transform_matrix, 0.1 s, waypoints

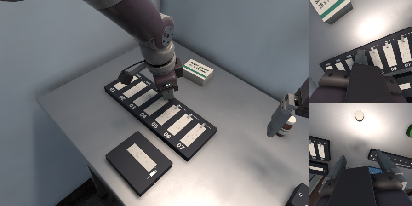R 500 -344 125, 0 0 -100, 0 -100 0, 94. L 594 -53 38, 22 -14 -96, -85 -52 -12, 0. Camera 184 -147 476, 63 20 -75, 34 -94 3
right matrix: 1.000 -0.001 -0.002 0.500 -0.001 -1.000 0.001 -0.344 -0.002 -0.001 -1.000 0.125; gripper: 0.094
left matrix: 0.485 -0.846 0.224 0.594 -0.843 -0.520 -0.140 -0.053 0.235 -0.121 -0.965 0.038; gripper: 0.000

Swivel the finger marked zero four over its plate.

right matrix: 1.000 0.000 -0.001 0.501 0.000 -1.000 0.000 -0.344 -0.001 0.000 -1.000 0.126
left matrix: 0.484 -0.846 0.223 0.615 -0.844 -0.519 -0.136 -0.045 0.230 -0.122 -0.965 0.040
